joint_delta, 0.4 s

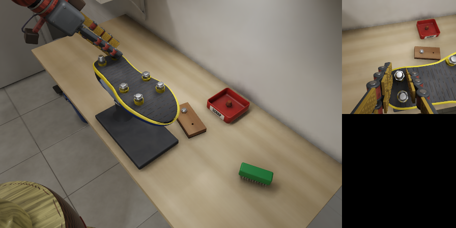R joints -31 -29 23 116 -30 43 52, 463 148 245, 59 -5 -81, -7 -100 1, 27. Torso joints 41. Camera 255 -394 632, 39 54 -75, 81 -59 -1

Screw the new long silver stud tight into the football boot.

R595490472536720414101485
